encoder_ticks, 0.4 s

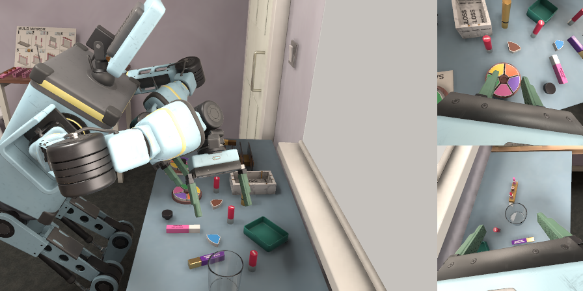R joints 161 58 -116 116 -106 108 116, 506 -418 981, 24 -60 -76, -93 -36 0, 110. L joints 139 -1 -104 125 -125 81 111, 393 -94 852, 60 -25 -76, -38 -92 0, 48. Torso joints 299. Base. Camera 457 -1061 1450, 4 90 -44, 100 -3 4
3876,2711,733,3363,843,3276,3371,110,3634,2032,868,3468,630,2975,3313,48,299,0,0,2048

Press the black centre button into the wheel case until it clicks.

3876,2711,733,3363,842,3276,3371,110,3644,2019,876,3440,610,2844,3160,48,299,0,0,2048
